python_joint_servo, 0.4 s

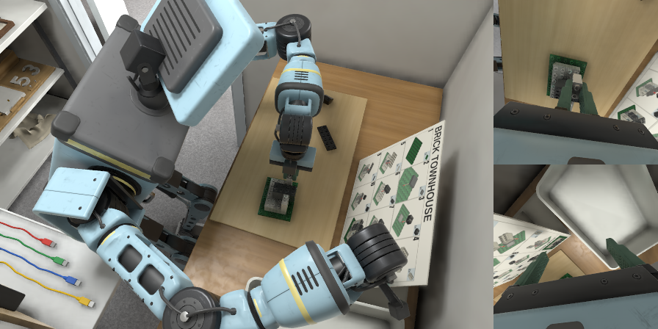R joints 133 34 -83 69 93 -106 67, 620 -268 213, -1 -1 -100, -52 -85 1, 110. L joints 129 19 -92 105 -84 88 -6, 454 31 105, 0 0 -100, 100 -2 0, 15. Torso joints 328. Base. Camera 490 -487 986, -16 51 -85, 97 23 -4
right.servo_j([2.320, 0.595, -1.442, 1.199, 1.627, -1.853, 1.173])
right.gripper.move(0.110)
left.servo_j([2.258, 0.338, -1.612, 1.828, -1.458, 1.544, -0.110])
left.gripper.move(0.015)
torso.move(0.328)
base.move(0.000, 0.000, 0.000)

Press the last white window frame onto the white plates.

left.servo_j([2.212, 0.332, -1.644, 1.829, -1.513, 1.507, -0.102])
left.gripper.move(0.000)
